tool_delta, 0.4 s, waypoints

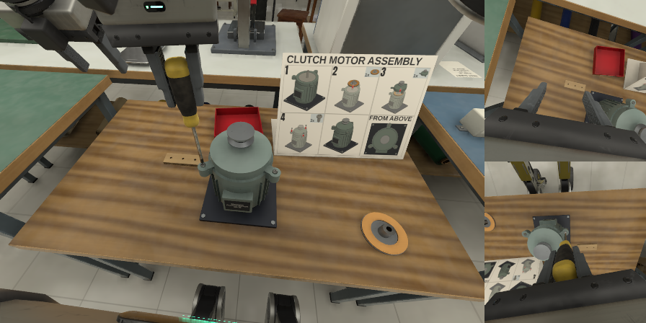R -82 154 245, 0 100 0, -100 0 -8, 29. L -274 172 382, 3 91 41, 100 0 -7, 70. Base. Head 6 51. Camera 490, 0 78 63, 100 0 0

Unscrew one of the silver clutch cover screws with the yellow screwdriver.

R499500500500500608472 L500500500500500500500 B500500500
